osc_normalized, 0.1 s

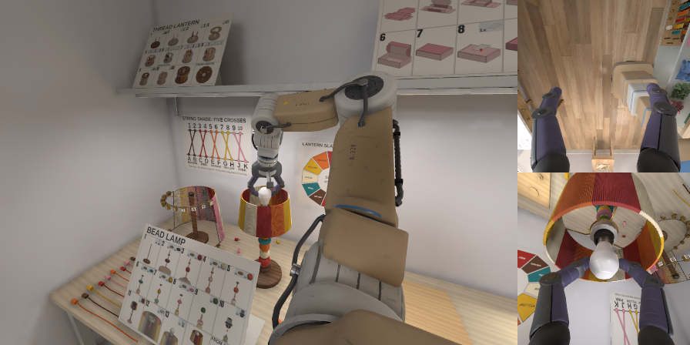R 262 -689 357, 18 -40 -90, 91 41 0, 37, tips 0 -27 146, 0 27 146. L 436 362 351, 0 0 -100, 0 -100 0, 126, tips 0 75 146, 0 -74 147. Base. Head -69 19. Camera 52 -89 650, 34 -88 -33, -93 -36 0

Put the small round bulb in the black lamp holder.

[0.000, 0.002, -0.013, 0.000, 0.000, 0.000, 0.64, 0.000, 0.000, 0.000, 0.000, 0.000, 0.000, 0.000, 0.000, 0.000, 0.000, 0.000, 0.000, -1.00, 0.000, 0.000, 0.000, 0.000, 0.000, 0.000, 0.000, 0.000, 0.000, 0.000, 0.000]
